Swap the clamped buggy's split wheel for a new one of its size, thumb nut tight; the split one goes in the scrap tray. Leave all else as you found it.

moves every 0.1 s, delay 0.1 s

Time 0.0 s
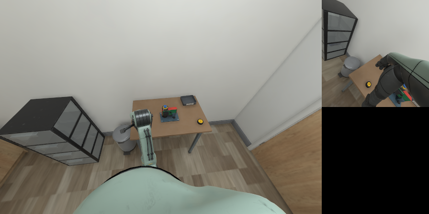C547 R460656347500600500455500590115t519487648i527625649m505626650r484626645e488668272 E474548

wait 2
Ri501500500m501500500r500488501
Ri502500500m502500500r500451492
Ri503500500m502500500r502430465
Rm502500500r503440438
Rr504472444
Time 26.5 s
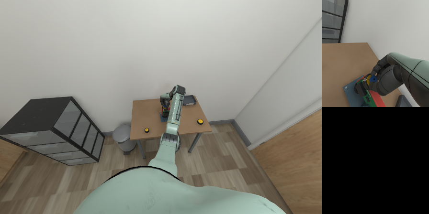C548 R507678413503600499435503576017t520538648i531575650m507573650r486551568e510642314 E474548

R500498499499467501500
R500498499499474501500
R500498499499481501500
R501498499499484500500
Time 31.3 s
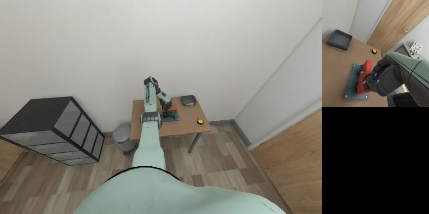C548 R506678414498600500597502474019t519537648i531576650m508575649r486549575e485620332 E474548

Rr500501497
hold
Ri499495499r500501497
hold
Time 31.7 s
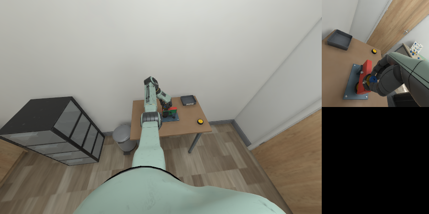C547 R506678414498600500597502474019t519537648i531575650m508574649r486550571e485621332 E474548

hold
R501501500500489500500r500501498
R501501500500479500500
R500500499501476500500t502510497
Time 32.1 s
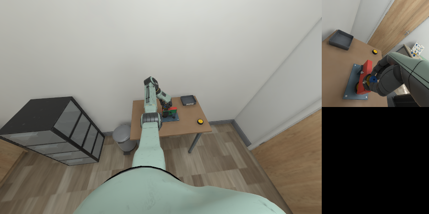C548 R506678414498600500598502481019t519537648i530576650m508574649r486551568e485624330 E474548

R500501500500474501500t501512497i499493498m500496499
R500501500500469500500t501513496
R500501500501464500500t501514496i499492497m499495498
R500501500500462501500
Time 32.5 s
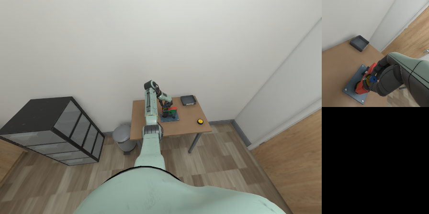C547 R506678414498600499598503522019t520537648i530576650m508574649r486551567e487638320 E474548

R500501500500461500500
R500501500501461500500
R500501500501462501500
R500501500500462501500
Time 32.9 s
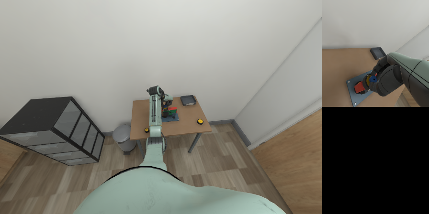C547 R506678413499600498569502573018t520537648i530576650m507573649r486551567e492648309 E474548

R500501500500462501500
R500501500500463501500
R500501499500464501500
R500500499500464501500
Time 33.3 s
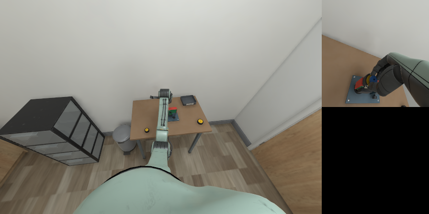C547 R507678413500600497525503597018t520537648i530576650m507573649r486551567e499651305 E474548

R500500499500463502500
R500500499500463502500t500513497i499491498
R500500499500463501500
R500500499499463501500
